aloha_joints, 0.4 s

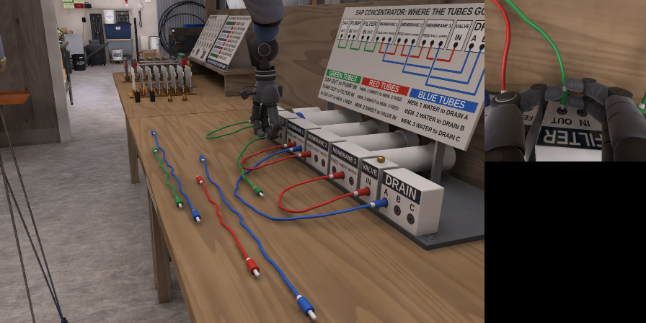R joints 87 38 -107 88 -69 -5 62, 828 -273 38, 4 -1 -100, 22 98 0, 3, tips 0 -16 159, 15 8 162, -15 13 161. Torso joints 830. Base. Camera 63 -1278 391, 53 79 -32, 83 -56 0
[1.510, 0.672, -1.875, 1.544, -1.208, -0.086, 1.090, 0.02, 0.000, -0.016, 0.159, 0.015, 0.008, 0.162, -0.015, 0.013, 0.161, 0.830, 0.000, 0.000, 0.000]

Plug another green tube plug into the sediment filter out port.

[1.509, 0.661, -1.873, 1.503, -1.208, -0.074, 1.063, 0.00, 0.000, -0.002, 0.152, 0.015, -0.004, 0.155, -0.015, 0.002, 0.155, 0.830, 0.000, 0.000, 0.000]
